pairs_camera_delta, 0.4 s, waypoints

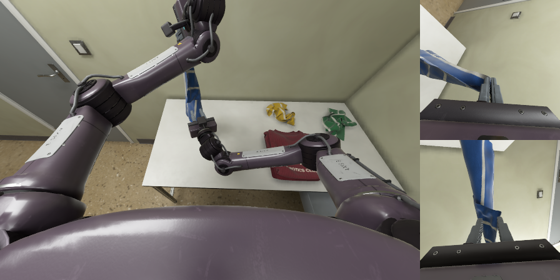R -60 -123 635, -31 -75 59, -95 26 -17, 30. L -106 -365 493, -48 -29 83, -31 -83 -47, 2. Base. Head 0 57. Camera 1637, 0 -54 -84

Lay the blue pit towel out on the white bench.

R: position x=-21 y=-15 z=+0 rotation rx=+0.8 ry=+1.7 rz=+2.8 | L: position x=+0 y=+0 z=+0 rotation rx=+0.0 ry=+0.0 rz=+0.0 grip=-2 | base forward=+0 left=+0 turn_left=+0.0
